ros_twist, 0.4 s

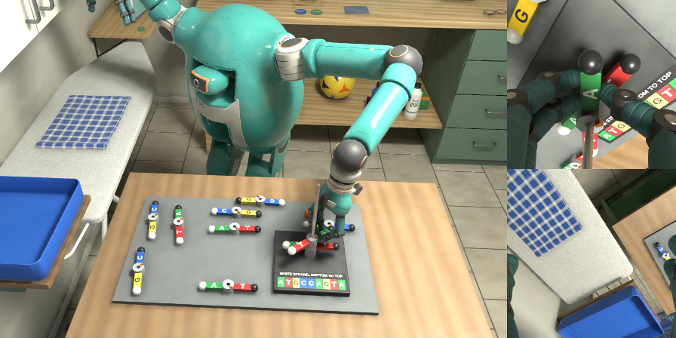R 313 -201 459, 0 0 -100, 0 100 0, 126, tips 0 -75 146, 12 74 147, -12 74 147. L 387 529 93, 12 -10 -99, 42 91 -4, 12, tips 0 14 145, 12 -15 146, -12 -14 146. Base. Camera 1139 822 949, -64 -43 -64, -56 83 0

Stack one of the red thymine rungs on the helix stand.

right_twist: {linear: {x: 0.000, y: 0.000, z: 0.000}, angular: {x: 0.00, y: 0.00, z: 0.00}}
right_gripper: {position: 0.126}
right_thumb: {thumb_x: 0.000, thumb_y: 0.000, thumb_z: 0.000}
right_index: {index_x: 0.000, index_y: 0.000, index_z: 0.000}
right_middle: {middle_x: 0.000, middle_y: 0.000, middle_z: 0.000}
left_twist: {linear: {x: 0.000, y: 0.000, z: 0.000}, angular: {x: 0.00, y: 0.00, z: 0.00}}
left_gripper: {position: 0.016}
left_thumb: {thumb_x: 0.000, thumb_y: 0.043, thumb_z: 0.017}
left_index: {index_x: 0.000, index_y: -0.034, index_z: 0.010}
left_middle: {middle_x: 0.000, middle_y: -0.037, middle_z: 0.012}
cmd_vel: {linear: {x: 0.000, y: 0.000}, angular: {z: 0.000}}
